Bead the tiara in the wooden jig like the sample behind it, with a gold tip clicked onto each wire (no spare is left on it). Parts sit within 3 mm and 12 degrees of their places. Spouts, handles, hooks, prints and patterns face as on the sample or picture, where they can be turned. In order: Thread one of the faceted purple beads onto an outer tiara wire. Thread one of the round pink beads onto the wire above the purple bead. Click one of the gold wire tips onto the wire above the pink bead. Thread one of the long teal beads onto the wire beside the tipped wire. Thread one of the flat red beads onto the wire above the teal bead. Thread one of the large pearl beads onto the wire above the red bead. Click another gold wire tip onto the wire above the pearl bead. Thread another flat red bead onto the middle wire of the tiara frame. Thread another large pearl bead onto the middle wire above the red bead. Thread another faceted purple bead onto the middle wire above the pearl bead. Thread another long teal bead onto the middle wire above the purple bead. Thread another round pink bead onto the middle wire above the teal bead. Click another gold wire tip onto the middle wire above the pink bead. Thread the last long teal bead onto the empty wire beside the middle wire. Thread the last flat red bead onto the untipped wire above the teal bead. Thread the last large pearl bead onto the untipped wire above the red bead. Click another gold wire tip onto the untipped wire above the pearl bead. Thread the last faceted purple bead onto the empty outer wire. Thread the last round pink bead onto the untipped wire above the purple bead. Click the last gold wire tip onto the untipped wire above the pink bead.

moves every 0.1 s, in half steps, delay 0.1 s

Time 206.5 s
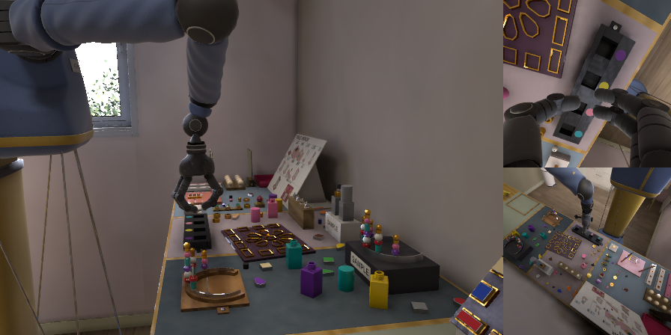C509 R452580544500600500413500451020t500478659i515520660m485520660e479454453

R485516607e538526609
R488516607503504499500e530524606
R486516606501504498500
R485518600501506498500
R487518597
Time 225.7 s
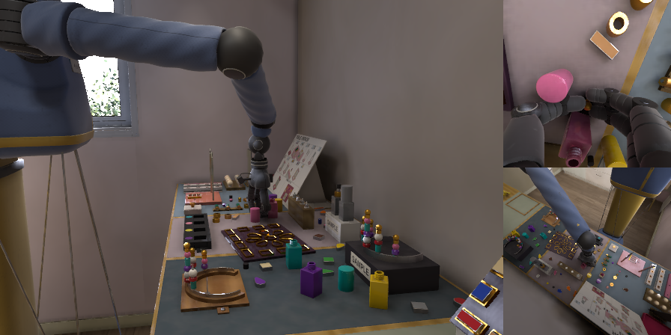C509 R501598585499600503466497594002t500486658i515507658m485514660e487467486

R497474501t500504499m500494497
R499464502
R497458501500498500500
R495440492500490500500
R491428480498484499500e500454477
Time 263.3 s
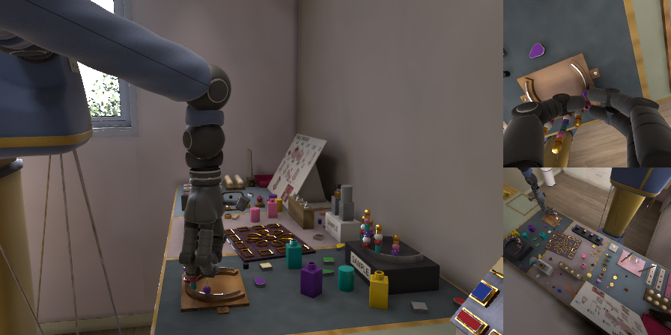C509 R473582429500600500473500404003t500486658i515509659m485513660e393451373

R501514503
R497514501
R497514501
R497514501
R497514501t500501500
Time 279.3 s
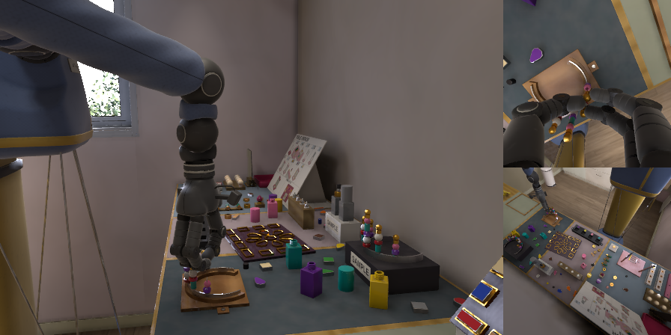C509 R470578430501600500457500410002t500486659i515513660m485507658e389451372

R496510502
R496520502
R498520503
R497516501
R497512501t500503498i500493496
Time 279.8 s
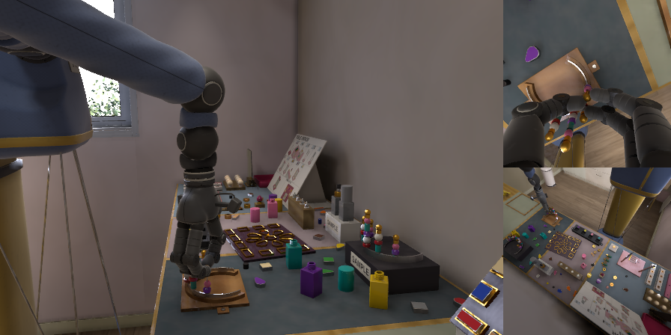C509 R470583430500600500457500410002t500486659i515513660m485507658e391451373

R496508502
hold
hold
hold
R499500502t500507496i500490495m500496498
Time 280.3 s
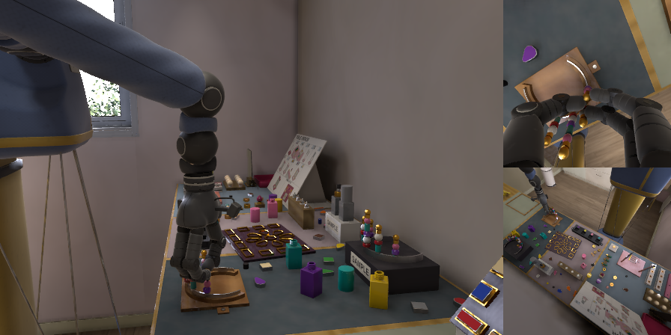C509 R470584430501600500457500410002t500486658i515513660m485507658e392451373

R498502503t500513493i500486492m500492496
R498506503t500514492i500485491m500492495
R498510503t500514493i500483491m500494497
Ri500482490
Rm500498500
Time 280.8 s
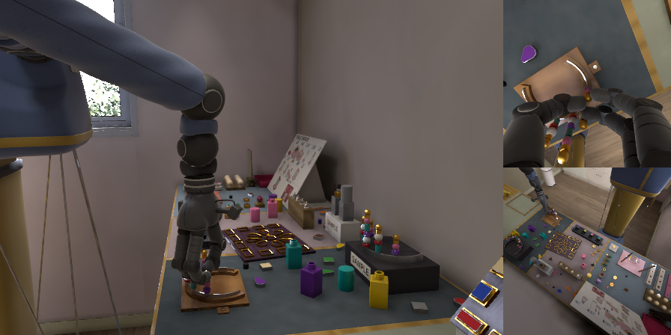C509 R470585431501600500457500410000t500488658i515514660m485501655e392451373

Rt500513492m500498501
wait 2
R496502502
R496498502t500510494i500486492m500499501
Rt500504498i500495497
Rt500499500i500501500m500501500
Rt500498500i500502500m500502500
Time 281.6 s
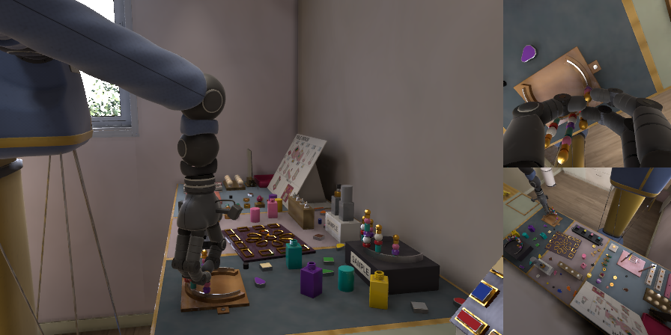C509 R470585431500600500457500410000t500488658i515514660m485501655e392451373

Rt500496500i500503500m500504500
Rt500495500i500504500m500505500
Rt500494501i500504500m500513503
Rt500497500i500502499m500515504
Ri500499500m500511504
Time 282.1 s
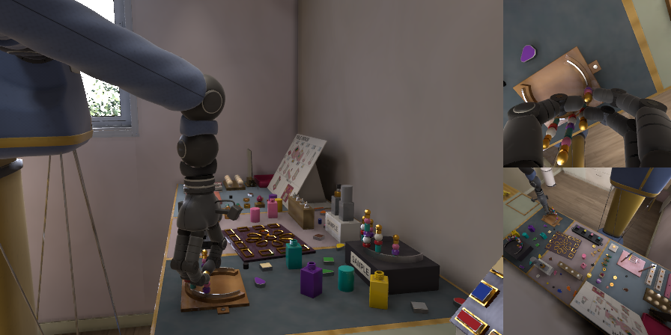C509 R470585431501600500457500410011t500481658i515519660m485510657e392451373

R499496502i500498500m500505502
Rm500501501
Rt500500501
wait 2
R496482502t500497500i500503500m500503501
R496466502t500496500i500504500m500504501
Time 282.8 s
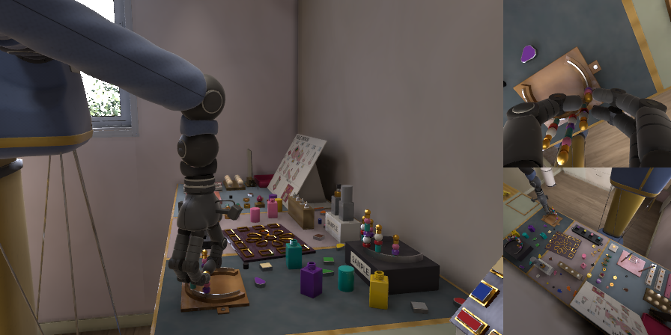C509 R470585431501600500457500410015t500481659i515518660m485518660e392451373

R497446501t500487501i500513500m500512500
R499432502t500485501i500516501m500516501
R498420503m500513501
R495412504
R487410511
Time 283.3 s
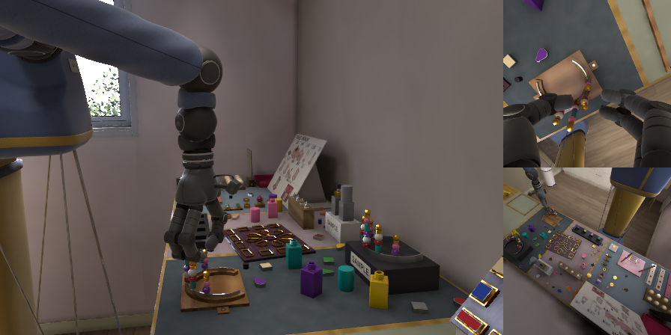C509 R470568431501600500457500410047t500465660i515534661m485534661e386450371

R481416517
R481444517
R485470514
R488482512
R488484512
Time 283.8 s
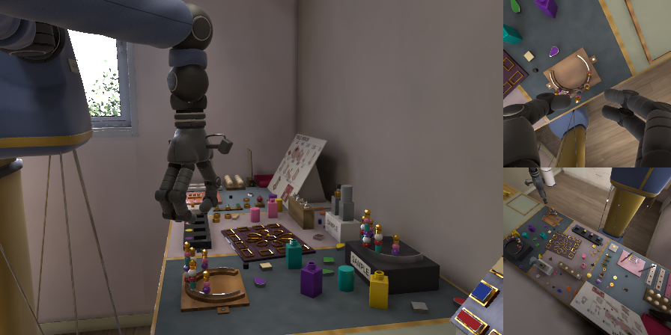C509 R466553434501600499457500410049t500463660i515535661m485535661e382449370

R487484513
R485482514
R486482512502500501500
R486482512
R485482514
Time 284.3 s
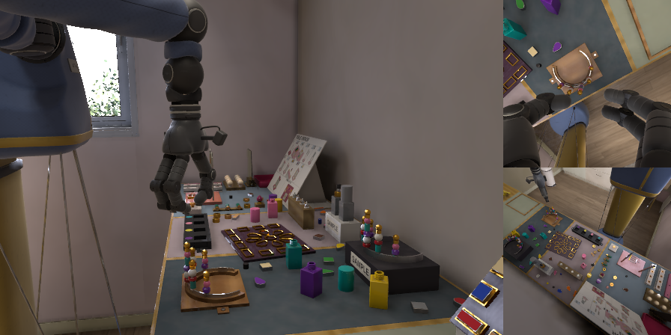C509 R463549437501600500457500410049t500463660i515535661m485535661e381449370

R482482515
R486486512
hold
hold
hold
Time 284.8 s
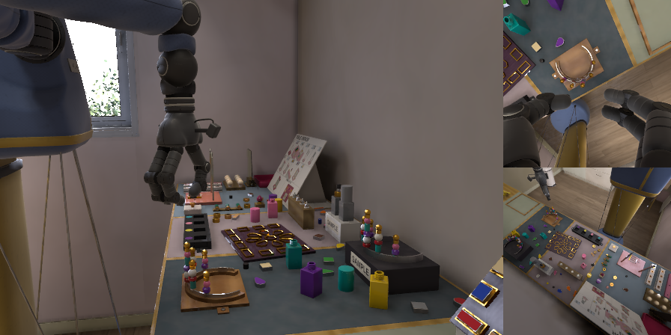C509 R460547439501600500457500410049t500463660i515535661m485535661e381447370

hold
hold
hold
hold
hold
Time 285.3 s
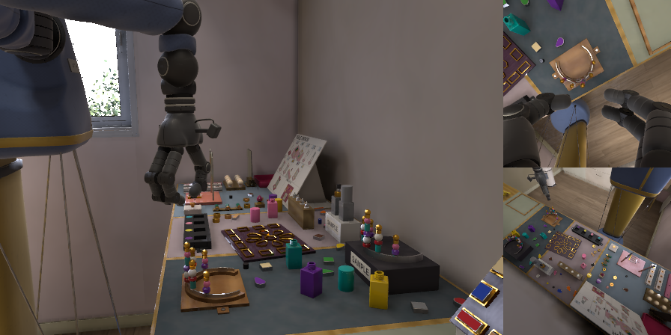C509 R460547439500600500457500410049t500463660i515535661m485535661e381447370

hold
hold
hold
hold
hold
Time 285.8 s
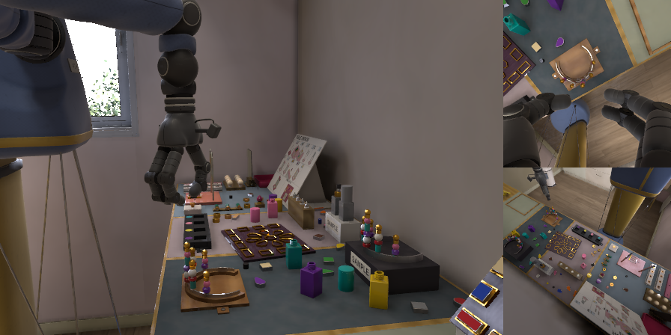C509 R460547439500600500457500410049t500463660i515535661m485535661e381447370

done
